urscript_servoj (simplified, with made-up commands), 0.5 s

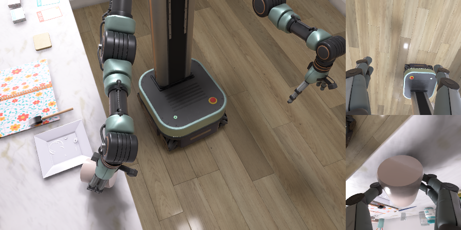R joints 46 28 44 -4 -102 18, 528 -581 802, -28 -32 -91, 76 -65 0, 66, tips 0 -46 145, 12 37 146, -12 38 146. L joints 24 0 78 0 -101 90, 545 237 714, 0 0 -100, 0 -100 0, 126, tips 0 75 145, 12 -74 147, -12 -74 147. Torso joints 650. Camera 957 -555 1685, -48 25 -84, 47 88 0
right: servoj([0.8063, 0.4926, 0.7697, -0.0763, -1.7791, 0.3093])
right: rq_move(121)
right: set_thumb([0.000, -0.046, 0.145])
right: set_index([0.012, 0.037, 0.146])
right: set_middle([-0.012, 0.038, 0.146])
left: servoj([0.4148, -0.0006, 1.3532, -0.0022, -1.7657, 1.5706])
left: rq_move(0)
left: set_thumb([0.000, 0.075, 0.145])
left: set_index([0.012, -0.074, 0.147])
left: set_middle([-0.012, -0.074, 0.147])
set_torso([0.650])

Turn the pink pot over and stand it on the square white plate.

right: servoj([0.8242, 0.4621, 0.6992, -0.1528, -1.7347, 0.3077])
right: rq_move(151)
right: set_thumb([0.000, -0.019, 0.141])
right: set_index([0.012, 0.017, 0.142])
right: set_middle([-0.012, 0.017, 0.142])
